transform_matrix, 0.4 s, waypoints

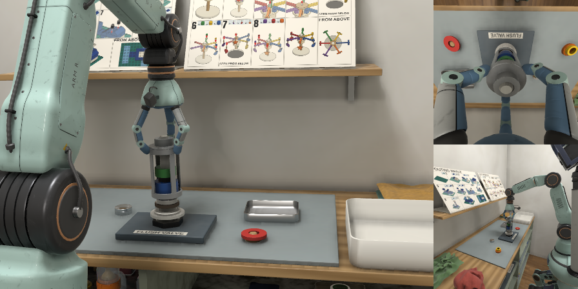R 438 2 209, 0 0 -100, 40 91 0, 62, tips 0 -38 145, 34 20 146, -34 20 146. Base. Camera -663 -463 450, 94 29 -20, 29 -96 -3
matrix: -0.915 0.404 -0.003 0.438 0.404 0.915 0.003 0.002 0.004 0.002 -1.000 0.209; gripper: 0.062; thumb: 0.000 -0.038 0.145; index: 0.034 0.020 0.146; middle: -0.034 0.020 0.146
base: 0.000 0.000 0.000

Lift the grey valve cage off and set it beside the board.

matrix: -0.915 0.404 -0.004 0.439 0.404 0.915 0.003 0.010 0.005 0.001 -1.000 0.345; gripper: 0.047; thumb: 0.000 -0.003 0.131; index: -0.009 -0.005 0.120; middle: 0.009 -0.005 0.120
